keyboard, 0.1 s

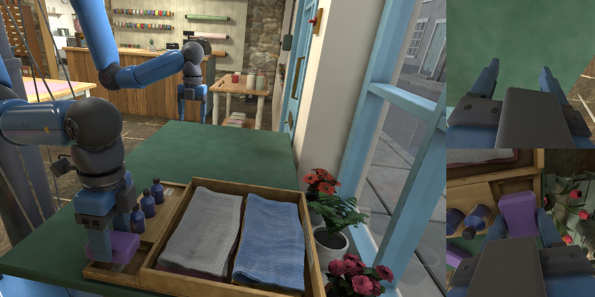R -179 351 357, 0 100 0, -13 0 -99, 54. L -97 286 903, 0 100 -1, -99 0 17, 69. Base. Camera 1189, 2 40 91, 100 -6 0

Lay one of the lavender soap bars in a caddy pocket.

R> d2 f3 x4 L> d1 f1 w17
